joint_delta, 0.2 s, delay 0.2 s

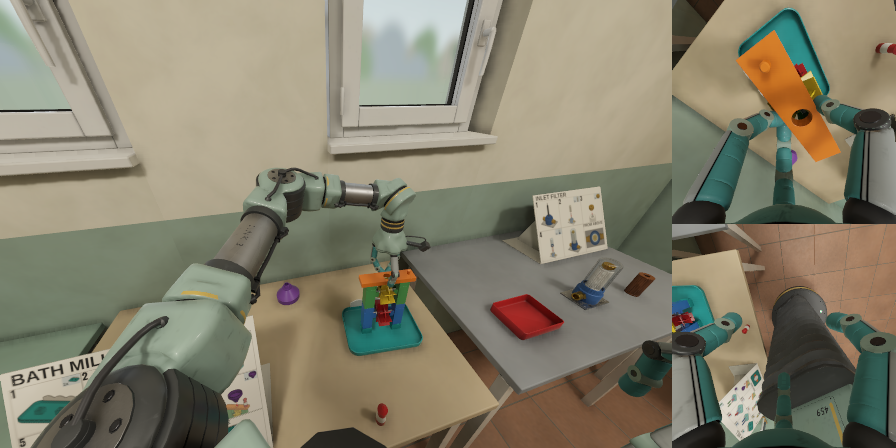R joints 115 35 -78 124 -102 123 33, 345 -126 409, 2 0 -100, -95 -31 -2, 104, tips 0 -60 147, 52 30 146, -52 30 147. L joints 104 38 -112 78 -104 96 -126, 574 277 231, -3 -2 -100, -68 -74 3, 23, tips 0 45 146, 5 -4 146, -6 -3 145. Torso joints 406. Base. Head 41 30. Camera 95 59 686, 66 56 -50, 65 -76 0

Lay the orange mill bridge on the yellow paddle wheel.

Rt500499500i500500500m500500500 L499500500501499499502520t500521499i506497500m495497500 B500500500
